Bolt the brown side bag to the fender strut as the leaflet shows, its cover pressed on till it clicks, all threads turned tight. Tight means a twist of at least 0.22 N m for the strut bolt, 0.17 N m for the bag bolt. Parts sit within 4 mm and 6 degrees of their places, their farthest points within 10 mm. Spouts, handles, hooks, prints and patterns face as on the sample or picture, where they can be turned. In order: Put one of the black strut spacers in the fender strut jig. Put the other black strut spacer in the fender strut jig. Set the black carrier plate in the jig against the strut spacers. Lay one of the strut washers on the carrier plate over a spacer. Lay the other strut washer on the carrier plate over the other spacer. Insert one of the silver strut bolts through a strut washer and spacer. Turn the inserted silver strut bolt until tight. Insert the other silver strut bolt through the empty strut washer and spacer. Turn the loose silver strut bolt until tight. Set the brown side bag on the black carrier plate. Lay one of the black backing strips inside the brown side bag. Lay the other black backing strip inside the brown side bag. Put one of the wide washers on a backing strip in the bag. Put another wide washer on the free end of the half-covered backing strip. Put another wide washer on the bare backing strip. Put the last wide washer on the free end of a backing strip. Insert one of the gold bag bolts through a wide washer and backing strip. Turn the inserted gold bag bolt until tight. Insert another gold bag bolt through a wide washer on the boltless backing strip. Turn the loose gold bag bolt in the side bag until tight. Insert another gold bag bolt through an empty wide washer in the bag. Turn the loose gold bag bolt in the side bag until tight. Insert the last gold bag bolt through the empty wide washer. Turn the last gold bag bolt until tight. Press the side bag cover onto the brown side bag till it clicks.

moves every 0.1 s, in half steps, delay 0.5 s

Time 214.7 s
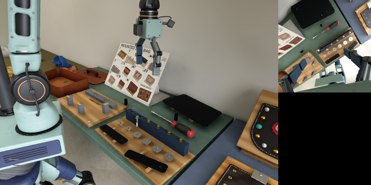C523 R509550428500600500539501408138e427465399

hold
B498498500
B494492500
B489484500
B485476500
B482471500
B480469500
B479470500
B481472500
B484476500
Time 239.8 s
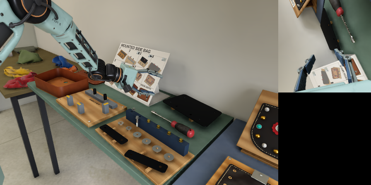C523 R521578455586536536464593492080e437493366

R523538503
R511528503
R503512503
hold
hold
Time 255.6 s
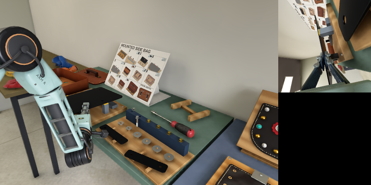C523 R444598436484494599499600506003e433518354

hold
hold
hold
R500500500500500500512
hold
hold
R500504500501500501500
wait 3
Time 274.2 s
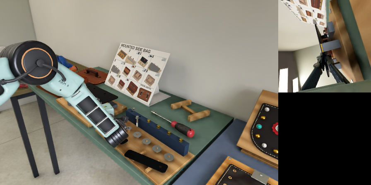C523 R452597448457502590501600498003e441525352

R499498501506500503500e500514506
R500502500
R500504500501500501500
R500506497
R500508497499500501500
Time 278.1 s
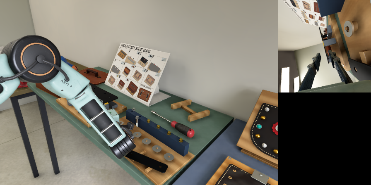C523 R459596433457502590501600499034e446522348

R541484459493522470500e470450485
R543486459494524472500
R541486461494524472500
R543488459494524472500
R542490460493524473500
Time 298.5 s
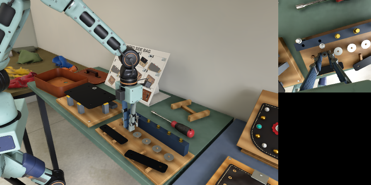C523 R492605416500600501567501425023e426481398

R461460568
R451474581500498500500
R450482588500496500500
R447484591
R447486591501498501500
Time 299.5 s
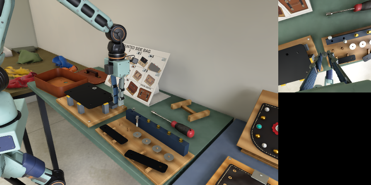C523 R478588440500600500569500427023e410472406

R467500557500498500500
R482514533
R493528516
R497534506501500501500e521510501
R499530501
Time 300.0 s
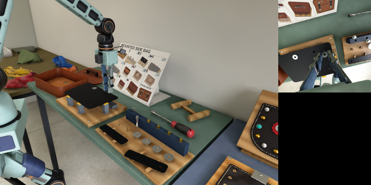C523 R463584464500600500570501429023e406472412

R500518497
R500506500
hold
R500500500
hold
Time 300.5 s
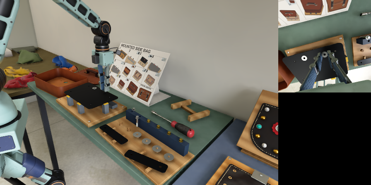C523 R458588473499600500571501429023e409473416

R500506500
R500510500
R500508500
hold
hold
R500500500500500500510
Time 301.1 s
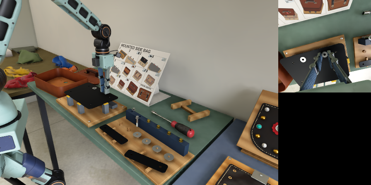C523 R458591473499600501571501429023e410474416

hold
hold
hold
hold
hold
R500484500
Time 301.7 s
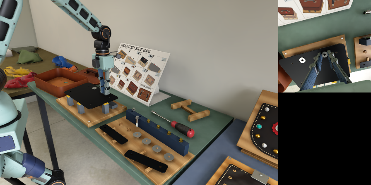C523 R458592473499600501571501429023e410474417

R501468499
R513468487
R528478474
R549490458499504501500
R566494444499508501500
R577498433499508501500
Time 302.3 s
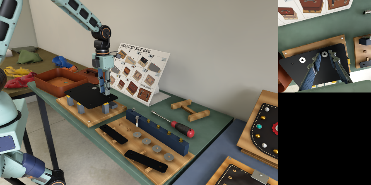C523 R459591473499600501571501429033e410474416

R580500430499508501500
R578500431499508501500
R580502433499508499500
R573504437499508499500
R564504443497508500500
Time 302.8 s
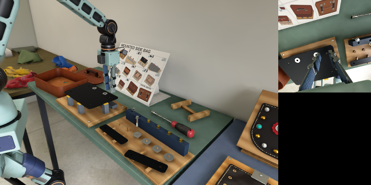C523 R468585464499600500569501428033e411474413

R545510460
R527518476
R511528489
R503532497
R499522501
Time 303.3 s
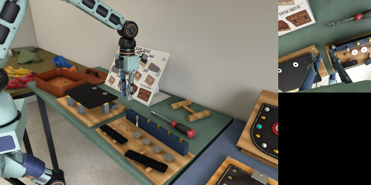C523 R490586446498600500563501423033e421479408

hold
hold
hold
R500510500500500500487
R499518499
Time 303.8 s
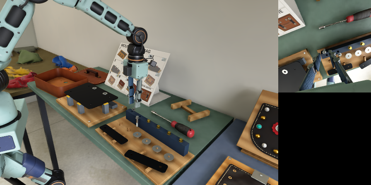C523 R497591439497600499562501421033e427483407

R499520499
R501514499
hold
R500502500
hold
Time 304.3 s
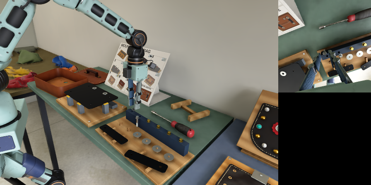C523 R497594439498600499562500421028e427483408

hold
R500500500500498500480
hold
hold
hold
hold
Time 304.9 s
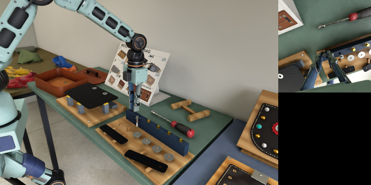C523 R497596439498600499562500421020e429484408

hold
hold
hold
R501480501
R501458501
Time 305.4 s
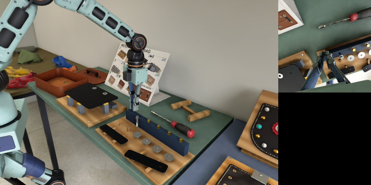C523 R497596439498600499562500422010e429484408

R501442501
R500438500500498500500
R500438503500488500500
R494446506501476501500
R485456516501468501500
R473468527500464500500
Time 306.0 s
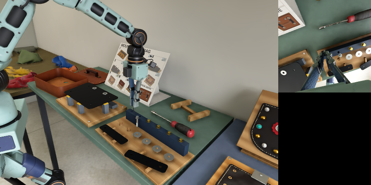C523 R497590439498600499562500422009e427483407

R464480534500464500500
R462490536500464500500
R461496537501462501500
R458498537501462501500
R458500537501464501500
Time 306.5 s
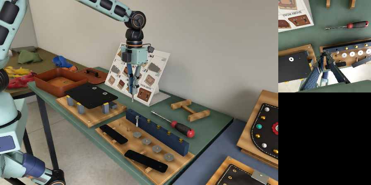C523 R495576442498600499576501435009e421479406

R459500536500464500500
R459500536499464501500
R459500539501462501500
R459500539501462501500
R458500537501464501500
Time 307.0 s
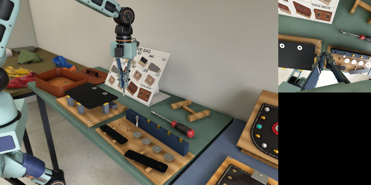C523 R484574452499600499594501466009e415475407

R459500536501464501500
R461500537500462500500
R459500536500462500500
R459500536501464501500
R458498537501464501500
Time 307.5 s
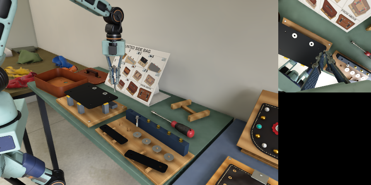C523 R472574462499600499600501501009e411473409

R459500539501464501500
R459500539500462500500e501500504
R459500536500462500500
R459500536501464501500
R458502537501464501500
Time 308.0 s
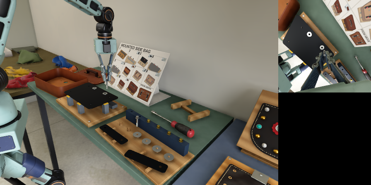C523 R461574472499600499594501535009e408472410

R461502537501464501500
R462504536501464501500
R469510529500468500500
R479518519500474500500
R489524509501484501500
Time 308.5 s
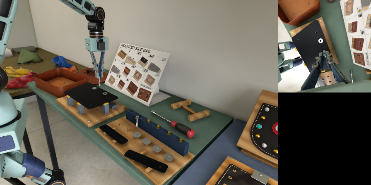C523 R450574482499600499575501566009e408472412

R497526503
R500518500
R500506500501500499500
hold
hold
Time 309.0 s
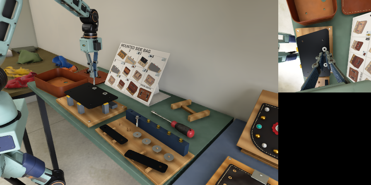C523 R441577489499600499553501585009e409473415

hold
R500504500
R500508500500500497500
R500510500
R500510500
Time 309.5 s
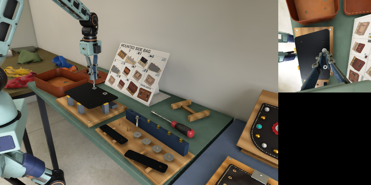C523 R441580489499600500552500585009e410474416

R500510500
R500510500
R500510500
R500510500
R500510500
R500512500
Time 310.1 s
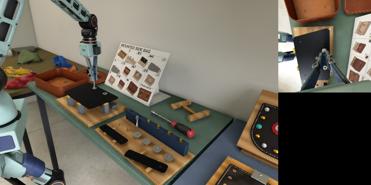C523 R441582489501600500552500585009e411474416

R500512500
R499510499
R499510499
R500510500
R501510501
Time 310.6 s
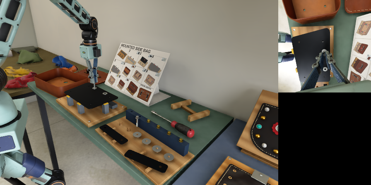C523 R441585489501600500552500585009e412475417

R500510500
R500510500
R500508500
R500506500
R500504500
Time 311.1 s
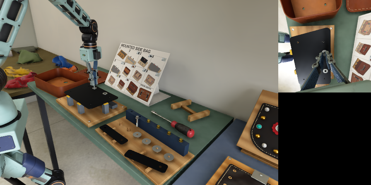C523 R441588489501600500552500585009e413476417

R500500500
hold
hold
hold
hold
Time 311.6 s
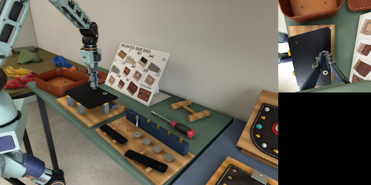C523 R441590489500600500552500585009e414476418

hold
R500500503
R500502503
hold
R500500500
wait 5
R500500503500544500506
R500500503501588499500
R500500503501604499500
R501500501501608499500
R501500501501608499500
R501500501501606499500
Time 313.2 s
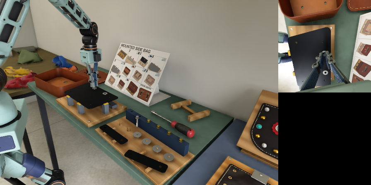C523 R441590489501600500552500585009e414476418

R501500501501606499500
R501500501501606499500
R501500501501606499500
R501500501501604499500
R501500501501606499500
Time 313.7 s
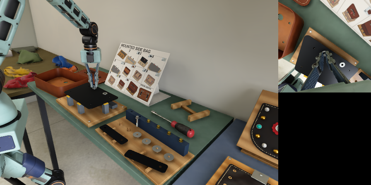C523 R441590489501600499600499499010e408475422

R501500501503606497500
R501500501501608499500
R503500500501608499500
R503500500501604499500
R503500500501604499500
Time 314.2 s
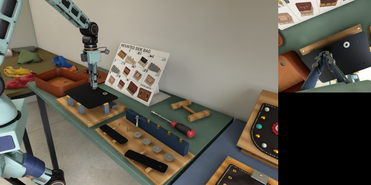C523 R441590489500600499554499416010e404474425

R503500500501606499500
R503500500501606499500
R503500500500606497500
R503500500500600497500
R503500500501562499500
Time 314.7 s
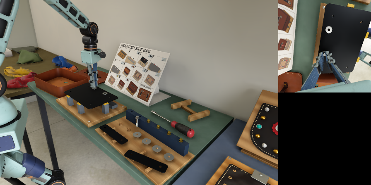C523 R441590489500600500466500406010e400473428

R503500500500522500500
hold
hold
R503500500501498499510
hold
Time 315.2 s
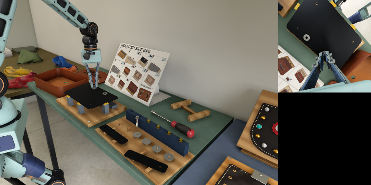C523 R441590489500600500402500481010e396473431

hold
hold
R499500499500492500500
R499500499499454501500
R500500500499414501500
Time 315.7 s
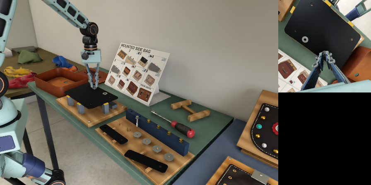C523 R441590490500600500401500486013e396473431

R500500500499398501500
R499500501500394500500
R499500501500394500500
R500500500499394501500
R500500500499394501500e522502486
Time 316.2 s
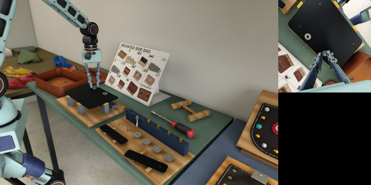C523 R441590489500600500407500462020e396473431

R500502500500394503500
R499502499500394503500
R500500500499394501500
R500500500500394500500
R500500500500394500500
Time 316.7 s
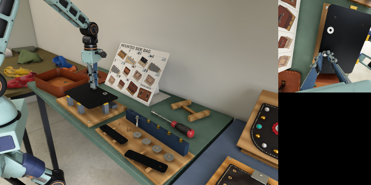C523 R441590490500600500481500402020e400473428

R500500500499392501500
R500500500499392501500
R500500500500394503500
R500500500499394501500
R500500500499394501500
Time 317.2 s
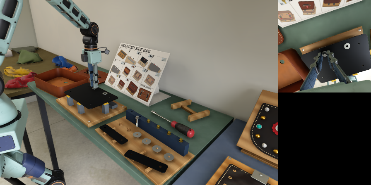C523 R441590489500600500573500431020e405474425

R500500500499394501500
R500500500501392501500
R500502500501394501500
R500500500499394501500
R500500500499394501500
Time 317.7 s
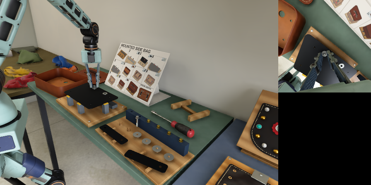C523 R441590489500600499597501525020e409475422

R500502500500396500500e531514480
R500500500500394500500
R500500500500394503500
R499500501500402503500
R500500500500440500500
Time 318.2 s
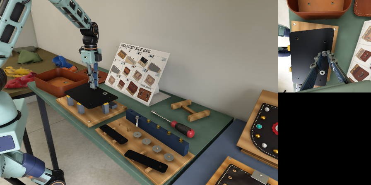C523 R441590489500600499539501592020e415477418

R500500500500478500500
hold
R500502500500500500500
R500500500500500500488
R500500500
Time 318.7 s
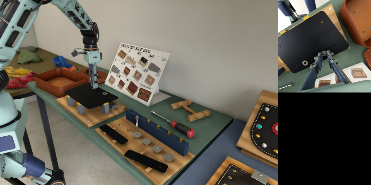C523 R441590489500600499441501581020e423481413

hold
hold
R500500500500508500500
R500500500500546500497
R500500500500584500500
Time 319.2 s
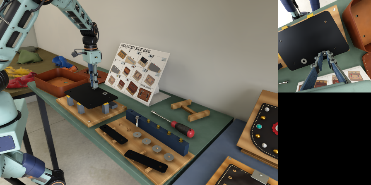C523 R441590489500600499438501578013e424481413

R500500500501602499500
R499500501501606499500
R499500501500606497500
R499500501499608499500
R499500501501608499500
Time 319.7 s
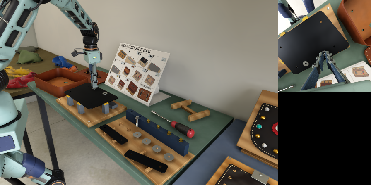C523 R441590489500600499458501591010e423481414

R499500501501608499500
R500500503501606499500
R500500503501606499500
R500500503501608499500
R500500503501606499500
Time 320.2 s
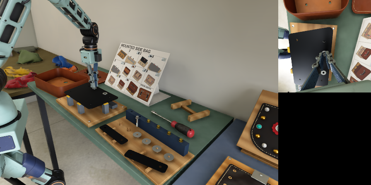C523 R441590489500600499544501590010e415477418

R500500503501606499500
R500500503501606499500
R503500503501608499500
R503500503501604499500
R503500503501606499500
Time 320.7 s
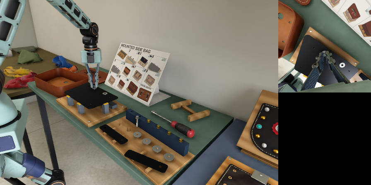C523 R441590489500600499600500500010e409475422

R503500503500608497500
R503502503500608497500
R501502501503606497500
R503502500503606497500
R503502500500606497500
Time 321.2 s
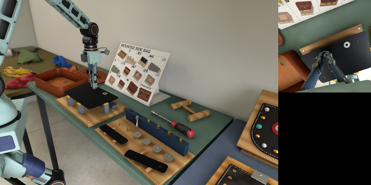C523 R441591489499600499554500416010e404474425

R503502500500604497500
R503502500501608499500
R503502500501608499500
R503502500501598499500
R503502500500562497500
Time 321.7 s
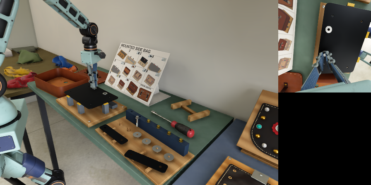C523 R441591489500600500457500410010e399473428

hold
R501500499500504500500
R501500499500500500500
R501500499500498500510
hold
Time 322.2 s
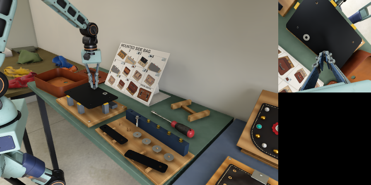C523 R441591490500600500403500475010e396473431

hold
hold
R500502500500498500500
R500502500500484500500
R500500500501466501500
